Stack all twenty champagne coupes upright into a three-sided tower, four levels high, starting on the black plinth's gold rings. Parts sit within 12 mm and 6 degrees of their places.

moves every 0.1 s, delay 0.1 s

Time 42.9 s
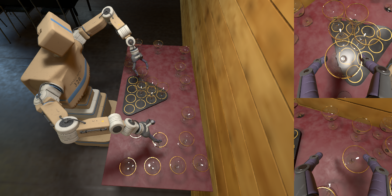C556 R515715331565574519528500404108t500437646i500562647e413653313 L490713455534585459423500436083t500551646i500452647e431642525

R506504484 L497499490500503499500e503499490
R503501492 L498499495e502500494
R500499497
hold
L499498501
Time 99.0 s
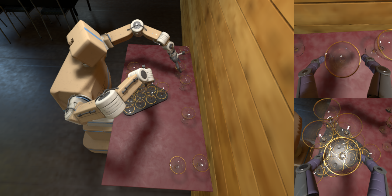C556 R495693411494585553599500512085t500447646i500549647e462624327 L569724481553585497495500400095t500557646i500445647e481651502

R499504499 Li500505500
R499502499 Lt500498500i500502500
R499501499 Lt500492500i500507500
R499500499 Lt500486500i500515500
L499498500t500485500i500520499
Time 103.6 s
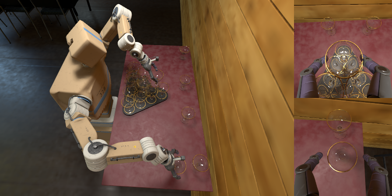C556 R542718287553585497495500400108t500438646i500562647e450648285 L515687423553585498495500400083t500553646i500453647e461614475

L498499501
R499497501
hold
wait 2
R499497503500501500500 L499499503
hold
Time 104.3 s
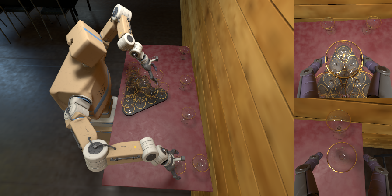C556 R542717287553585497495500400108t500438646i500562647e450648285 L515688423553585498495500400083t500553646i500453647e461614475

R498498502500500500500
L499498501
R499498501
R499499501t500504500i500497500
R499504502 L499502502
R499509501t500504500i500496500 L499507501
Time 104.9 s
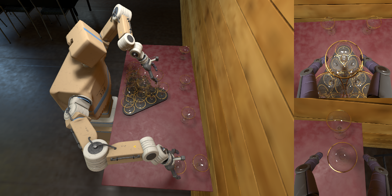C556 R542717288553585497495500400106t500438646i500562647e450648285 L515688424553585498495500400083t500553646i500453647e461614475

R499512501i500496500 L499509501500500499500
R498513501t500502500i500496500 L499509501
R498510501t500502500i500496500 L499507501
R499506501t500497500i500496500 L498506501
R499502501i500496500 L499504501
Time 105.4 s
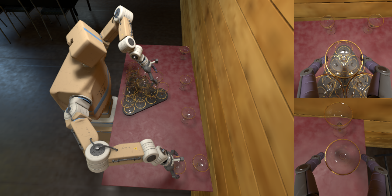C556 R542724288553585497495500400096t500443646i500556647e451651284 L515693424553585498495501400083t500553646i500453647e463616475

Ri500496500 L499503501
Ri500496500
Ri500496500 L498500501
Ri500496500
Ri500496500 L499499501
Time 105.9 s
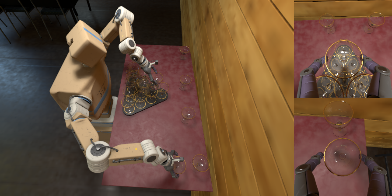C556 R542725288553585497495500400094t500440646i500551647e451651284 L515695424553585498495500400083t500553646i500453647e464617474

Ri500496500
Ri500496500
Ri500496500
Ri500495500
hold
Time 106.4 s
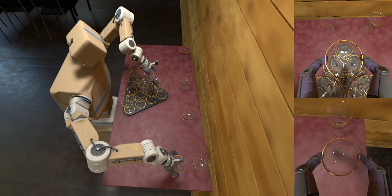C556 R542725288553585497495500400090t500440646i500546647e451651284 L515695424553585498495500400083t500553646i500453647e464617474

Rt500506500i500498500 L499499501t500492500i500511499
R499497501t500512500i500491499 Lt500499500i500501500
Rt500516500i500483498 Lt500502500i500498500
Rt500515500i500479497 Lt500504500i500497500
Rt500514501i500476497 Lt500508500i500491500
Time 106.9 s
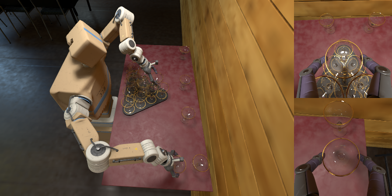C556 R542725288553585497495500400084t500445646i500545647e451651284 L515695424553585498495500400087t500555646i500451647e464617474

Lt500509500i500486500
Ri500478497 L498497502t500506500i500490500
Rt500514500 L498494502499501500500t500502500
L498490502
L498487502t500499500
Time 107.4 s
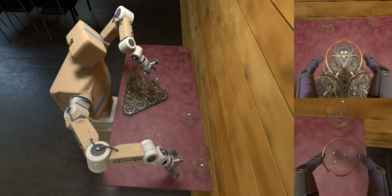C556 R542725288553585497495500400084t500445646i500545647e451651284 L515693424553585497495500400108t500563646i500438647e464617475

R498495501 L501485503500501499500
R498491501 L504484504
R497483503500499500500 L509485507500502499500
R495475507500498500500 L515486509500504499500
R490469514500496500500 L522488511499506498500
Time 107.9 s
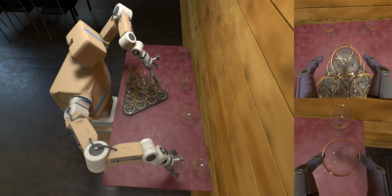C556 R541721288553585498496500400083t500445646i500545647e450650284 L518686426554584495492500400107t500562646i500438647e462614478

R484466524500493500500 L527491513499507498500
R478466532500490500500 L531497514500507498500
R475471537500488500500 L532505513500507497500
R472477541500487501500 L532511512499507496500
R471482544501486501500 L530515512499507497500
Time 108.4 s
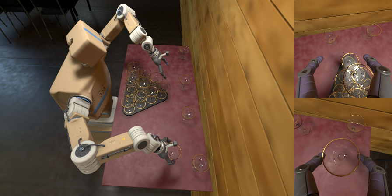C556 R531705303553584506512499401083t500445646i500545647e443643282 L534685432556582488479500402108t500562646i500438647e465618485

R470485545501485501500 L529517512499508497500e513516510
R471487545500484501500 L528518511499508497500
R471488546500484501500e496490503 L527519510499507497500
R471488547501485500500e497489505 L527521510499507497500
R472488546501485500500 L526521510498507497500
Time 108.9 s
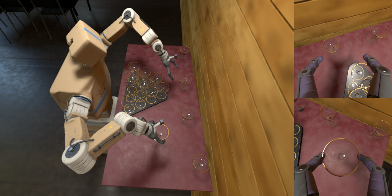C556 R516698327549585520539499408083t500445646i500545647e438639281 L550696437557580479466500406108t500562646i500438647e472627491

R472487546500485501500 L526522510498507497500
R472487546500485501500 L525522510498507497500
R472487546501485501500 L525523510499507497500
R472487546501485501500 L524522509499507497500
R472488547500485501500 L523522509498507497500
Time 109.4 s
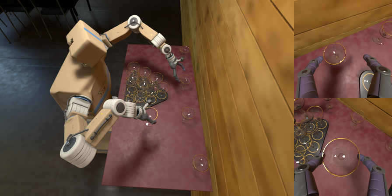C556 R502692352542585532562500421083t500445646i500545647e438633285 L565709442557577470454500411108t500562646i500438647e479639494

R471489548500485500500e508484518 L521519508498506497500
R471491547501486500500e508484519 L517515507499504498500
R471492546501486501500e511486521 L511510504500503499500
R471493547501485501500e513487524 L505506503500502499500
R473496546501486500500 L502502502
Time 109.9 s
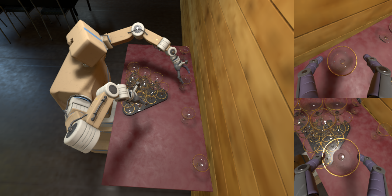C556 R487687377532585542580500440083t500445646i500545647e442624295 L575717445556575464446500416108t500562646i500438647e484650492

R474497544501486500500 L500499501
R476498539501487501500
R480498532501490501500
R485499522500493500500
R491499513
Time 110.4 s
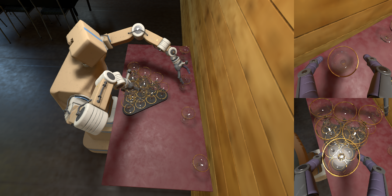C556 R475687398522585548591500459083t500445646i500545647e449619308 L575718445556574463446500416108t500562646i500438647e484652492

R495499506501498500500
hold
hold
hold
hold
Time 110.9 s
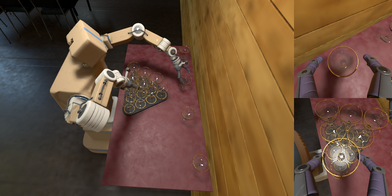C556 R473687400520585549592500461083t500445646i500545647e450618311 L575718445556574463446500416108t500562646i500438647e484652492

hold
hold
R499499499 L498498499
hold
R499499499
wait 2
R500502500 L498504500t500496500i500504500
R500507501 L498510501t500495500i500505500
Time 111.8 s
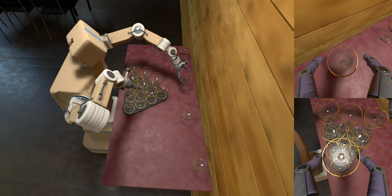C556 R473688400520585549592500461083t500445646i500545647e450618311 L575718445556574463446500416108t500562646i500438647e484651492

R500509501 L499513501
R499509501500500499500e504501504 L499513501t500497500i500505500
R499508500 L498510500i500505500
R499506500 L498505500t500498500i500505500
R499504500 Lt500497500i500505500
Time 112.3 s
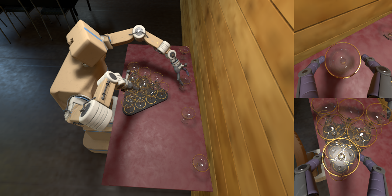C556 R474693400521585549592500461083t500445646i500545647e452619312 L575724445556574464446500416095t500557646i500445647e485655492

R499503500 L499499500t500497500i500505500
R499502499 Lt500497500i500501500
R499501499 Lt500497500i500499500
Lt500496500
Lt500499500
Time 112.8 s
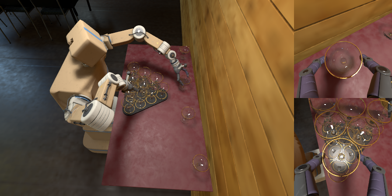C556 R474695400521585549592500461083t500445646i500545647e453620313 L575725445556574463446500416087t500553646i500449647e485656492

Lt500497500i500508500
Lt500492500i500516500
Rt500511501i500484498 Lt500488500i500521499
Rt500504501i500494500 Lt500488500
R498499500t500499500i500501500 Lt500485500i500520499
Rt500497500i500503500 L498497500
Rt500495499i500504500
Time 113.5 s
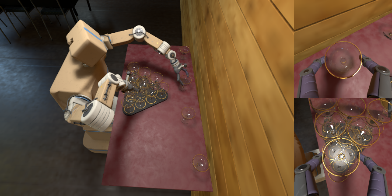C556 R474695400521585549592500461087t500443646i500547647e453620313 L575725445556574463446500416083t500551646i500451647e485656492

Rt500488500i500519500 L499496500
R499498499t500490500i500516500 L498493500
R497494494t500497500 L496486499
R496489487500501500500t500503500 L494480499
R498485477500502500500 L490473498
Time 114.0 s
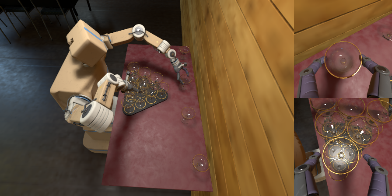C556 R473694398521585549592500461114t500433646i500564647e452620311 L574722445556574463446500416083t500550646i500451647e484654492

R503483469500504500500 L487468497500499500500
R512486461501507500500 L484466496
R521491457502509499500e481516466 L482467496
R528497457502511499500e484518471 L482467496
R532501458501512499500e490518477 L481467496500499500500
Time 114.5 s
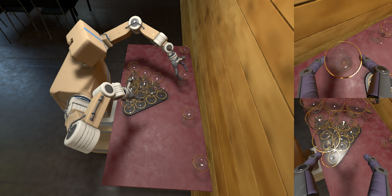C556 R480688379527583548587500451112t500435646i500564647e442625295 L567705443557574464446500416083t500550646i500451647e480642496

R534504461501513498500e494517482 L480468496
R535506462501514498500 L480467496
R535509462501514498500 L480468496500499501500
R536509463502514497500 L479468495
R536509464502514497500 L478469495
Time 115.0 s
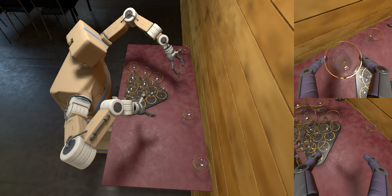C556 R499691358540581543573501432112t500435646i500564647e438634284 L557689441557574465448500414083t500550646i500451647e473631499

R537510465501514497500 L478469495
R536511466501513496500 L479470496
R537511466501514496500e505510498 L478470496
R537511466501514496500e507508500 L477471495
R537510467501514496500e509508501 L476472495
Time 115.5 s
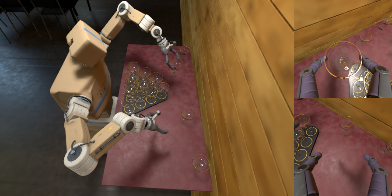C556 R520698338553577534554500416112t500435646i500564647e438642280 L546673438557574465448500414083t500550646i500451647e465622501

R538511466501514496500e511509502 L473474494
R538512467501514496500e513508504 L470478494500501500500
R537511468501513496500 L469483493500502500500
R538510468501513495500 L467488493
R538511468501513495500 L465492492500501501500
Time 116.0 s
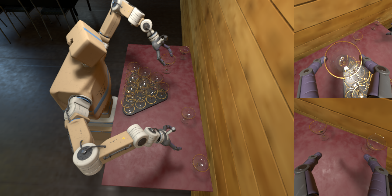C556 R540705319564573522532500405112t500435646i500564647e444647281 L530662434557574464447500415083t500550646i500451647e456614502

R538511468500513495500 L464495490
R538512468500513495500 L464497490500501500500e496499503
R539512470500513495500 L465498490e501502503
R538512472500512495500 L467500491e503502501
R535511475500511495500 L469501491e503501498
